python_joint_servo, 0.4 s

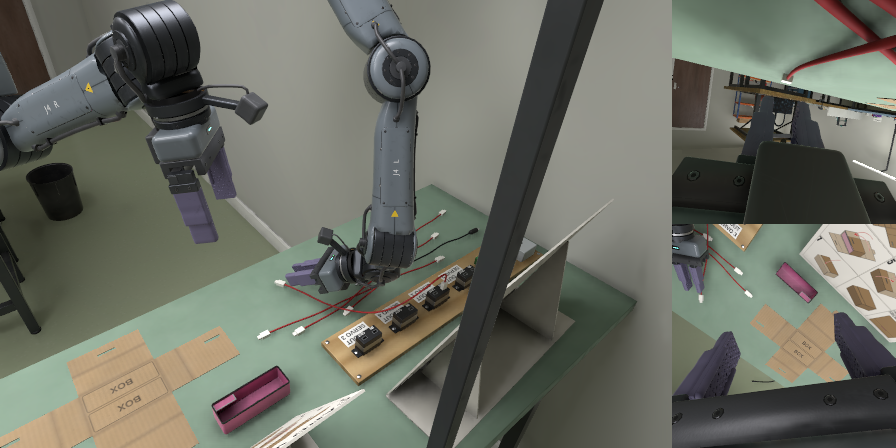R joints 17 -4 -53 108 28 -115 137, 374 78 370, 9 14 -99, 95 -32 5, 94. L joints 35 30 -107 45 -55 50 147, 179 220 46, -55 -68 -49, 77 -63 0, 22. Torso joints 786. Base. Camera 878 81 708, -76 25 -60, 29 96 2
right.servo_j([0.296, -0.076, -0.920, 1.887, 0.484, -2.002, 2.388])
right.gripper.move(0.094)
left.servo_j([0.618, 0.524, -1.860, 0.778, -0.953, 0.873, 2.569])
left.gripper.move(0.022)
torso.move(0.786)
base.move(0.000, 0.000, 0.000)

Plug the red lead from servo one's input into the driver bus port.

left.servo_j([0.572, 0.455, -1.863, 0.710, -0.917, 0.867, 2.575])
